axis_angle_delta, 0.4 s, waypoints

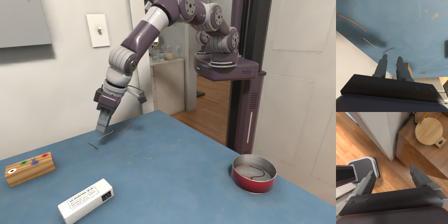R 513 -74 941, 6 42 -91, 100 -8 2, 94. L 555 533 871, 44 -3 -90, 5 100 -1, 28. Base. Camera 355 1081 1148, -2 -91 -41, -100 5 -5

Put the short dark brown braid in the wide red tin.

right position: 0.1 0.0 0.0; rotation: -0.62 0.79 -0.01 0.1
left position: 3.9 0.5 -5.5; rotation: -0.05 -0.77 0.63 1.4
base: 0.0 0.0 0.0
